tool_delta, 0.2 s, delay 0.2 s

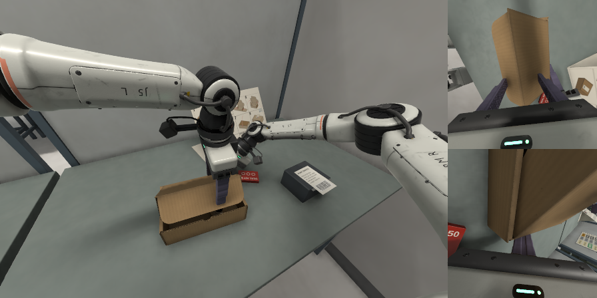R -56 441 398, -67 71 -22, -67 -71 -23, 0. L -23 321 274, -4 99 12, -32 -13 94, 85. Base. Camera 1276, 0 59 81, 100 0 0

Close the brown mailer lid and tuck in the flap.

R502500501500501500500 L500508525487500500499 B500500500
